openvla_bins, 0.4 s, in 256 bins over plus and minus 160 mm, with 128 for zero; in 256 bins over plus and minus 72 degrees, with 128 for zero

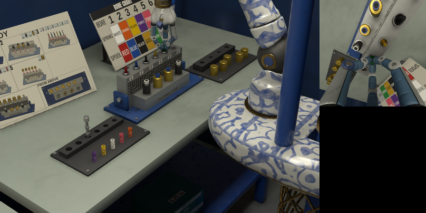R 16 -218 1867, 3 85 52, -79 -30 54, 4, tips 0 -11 146, 8 4 146, -9 4 147. Base. Camera 938, -1 -86 -52

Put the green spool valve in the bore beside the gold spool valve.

128 131 130 128 128 128 15 128 122 130 135 132 131 121 132 131 128 128 128
